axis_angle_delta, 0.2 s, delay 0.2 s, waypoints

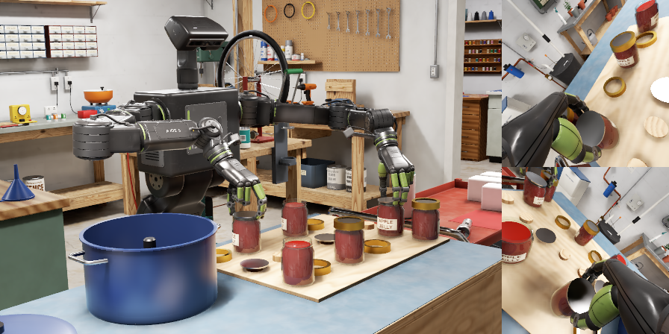R 405 -155 990, 1 -1 -100, 99 17 0, 64, tips 14 8 125, 23 87 126, 6 86 126, -10 40 64, -21 40 58. L 605 196 990, -1 0 -100, -87 50 1, 64, tips 15 -6 125, 24 -86 126, 6 -85 126, -10 -40 64, -21 -39 58. Base. Camera 1518 -1282 1383, -69 71 -17, 72 69 -3

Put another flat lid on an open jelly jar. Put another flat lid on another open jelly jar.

right position: 0.1 0.0 1.0; rotation: -0.03 0.46 0.88 0.6; gripper: 7.4; thumb: 0.0 -0.6 0.0; index: 0.0 0.6 0.0; middle: 0.0 0.6 0.0; ring: 0.0 0.0 0.0; little: 0.0 0.0 0.0
left position: -0.2 -0.2 0.8; rotation: -0.15 -0.99 -0.04 0.2; gripper: 9.6; thumb: 0.0 1.6 -0.1; index: 0.0 -1.8 -0.1; middle: 0.0 -2.0 0.0; ring: 0.0 0.0 0.2; little: 0.0 0.0 0.1
base: 0.0 0.1 0.0
